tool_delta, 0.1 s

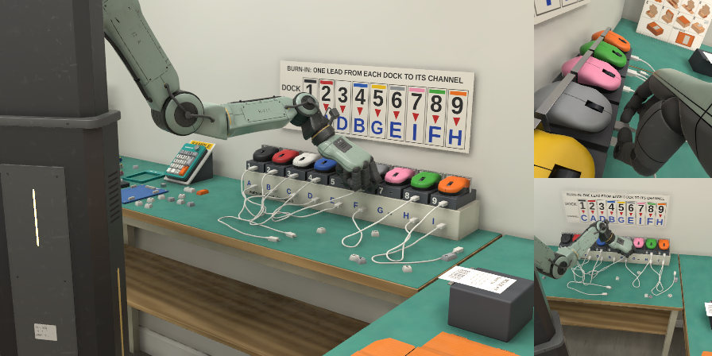R 245 467 1733, 26 94 22, 68 -1 -73, 0, tips 19 43 128, 25 70 131, 8 54 76, -14 51 68. Base. Camera 552, 0 24 97, 100 0 0

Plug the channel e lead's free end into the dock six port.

R500499500500500500501t500499500i500501500m500499501r500499500 B500500500
